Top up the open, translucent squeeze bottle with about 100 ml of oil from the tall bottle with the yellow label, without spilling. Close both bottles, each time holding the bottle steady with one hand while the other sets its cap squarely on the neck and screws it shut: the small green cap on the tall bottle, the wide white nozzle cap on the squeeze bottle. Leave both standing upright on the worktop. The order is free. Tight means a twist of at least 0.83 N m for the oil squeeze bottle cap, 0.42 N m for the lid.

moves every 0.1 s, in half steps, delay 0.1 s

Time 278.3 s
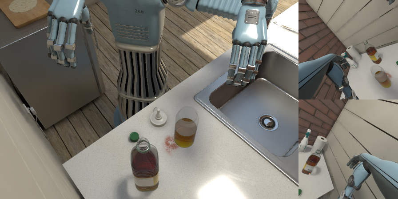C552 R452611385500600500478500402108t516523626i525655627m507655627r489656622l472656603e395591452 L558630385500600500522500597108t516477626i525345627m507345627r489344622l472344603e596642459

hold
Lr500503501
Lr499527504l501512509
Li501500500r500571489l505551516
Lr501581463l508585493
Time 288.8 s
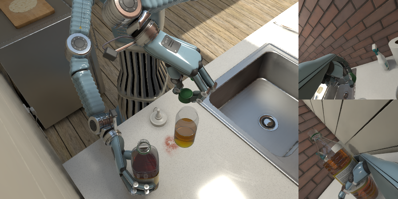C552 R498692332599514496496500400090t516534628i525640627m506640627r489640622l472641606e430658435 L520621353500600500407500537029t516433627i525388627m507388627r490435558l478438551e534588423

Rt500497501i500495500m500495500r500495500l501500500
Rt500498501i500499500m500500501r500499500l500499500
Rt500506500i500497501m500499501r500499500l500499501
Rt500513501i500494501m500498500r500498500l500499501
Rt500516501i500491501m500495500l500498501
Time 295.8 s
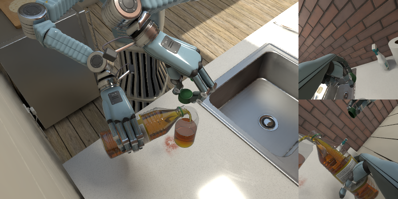C552 R483673352511597477539475412078t516540628i524634628m506635628r488636623l473640606e400628437 L520621353500600500407500537029t516433627i525388627m507388627r490435558l478438551e534588423

R499492503
R499490503498500501500
R499486503497500503500
R499484503498500505500
hold
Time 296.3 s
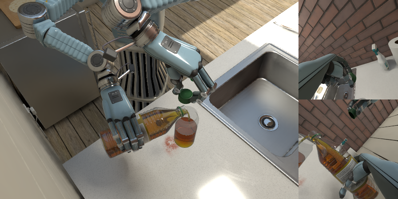C552 R483672352509597476540474412078t516540628i524634628m506635628r488636623l473640606e400628437 L520621353500600500407500537029t516433627i525388627m507388627r490435558l478438551e534588423

hold
hold
hold
hold
hold
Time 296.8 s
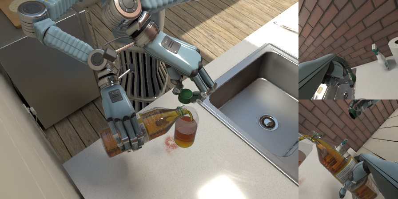C552 R483672352508597475540474412078t516540628i524634628m506635628r488636623l473640606e401627437 L520621353500600500407500537029t516433627i525388627m507388627r490435558l478438551e534588423

hold
R501494504501500497500
R501502504503500490500
R503514503507500484500
R503526503510500477500
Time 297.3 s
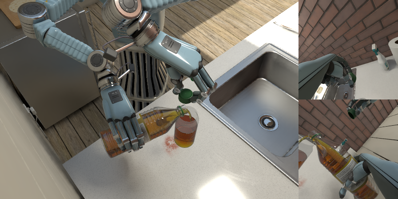C552 R484673352512597477539474412078t516540628i524634628m506635628r488636623l473640606e400628437 L520621353500600500407500537029t516433627i525388627m507388627r490435558l478438551e534588423

R504534505512500471500
R504530505511500474500
R502520506510500481500
R502508506505500490500
hold
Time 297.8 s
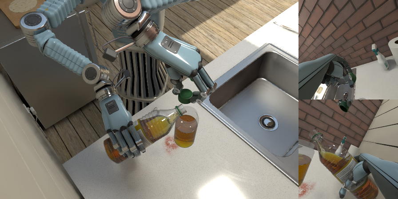C552 R486682353532594487534476409078t516540628i524634628m506635628r488636623l473640606e398638438 L520621353500600500407500537029t516433627i525388627m507388627r490435558l478438551e534588423

hold
hold
hold
hold
hold
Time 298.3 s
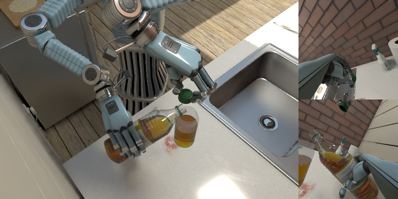C552 R486682353532594487533476409078t516540628i524634628m506635628r488636623l473640606e398639438 L520621353500600500407500537029t516433627i525388627m507388627r490435558l478438551e534588423

R498494501501500497500
R496494500503500492500
R488494498506500487500
R486492497509500479500
R486492497511500474500
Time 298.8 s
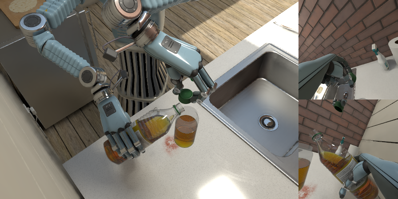C552 R485681352540591491532477408078t516540628i524634628m506635628r488636623l473640606e397639439 L520621353500600500407500537029t516433627i525388627m507388627r490435558l478438551e534588423

R490494497512500471500
R496494500514502471500
R499492503514502469500
R501494502514500469500
R503494501514500469500
